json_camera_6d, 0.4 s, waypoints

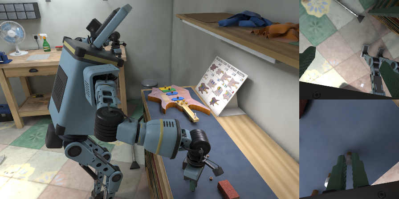R 168 331 808, 2 89 46, -49 41 -77, 11. L -262 -301 1716, 3 88 47, 49 40 -78, 110. Base. Camera 711, -2 -89 -46
{"right": {"position": [0.168, 0.331, 0.808], "rotation": [0.870, 0.214, -0.445, -0.493, 0.406, -0.769], "gripper": 0.011}, "left": {"position": [-0.262, -0.301, 1.716], "rotation": [0.871, -0.248, 0.424, 0.490, 0.396, -0.776], "gripper": 0.110}, "base": [0.000, 0.000, 0.000]}

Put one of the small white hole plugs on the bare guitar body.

{"right": {"position": [0.168, 0.290, 0.808], "rotation": [0.874, 0.210, -0.438, -0.486, 0.407, -0.773], "gripper": 0.000}, "left": {"position": [-0.262, -0.301, 1.716], "rotation": [0.871, -0.248, 0.424, 0.490, 0.396, -0.776], "gripper": 0.110}, "base": [0.000, 0.000, 0.000]}
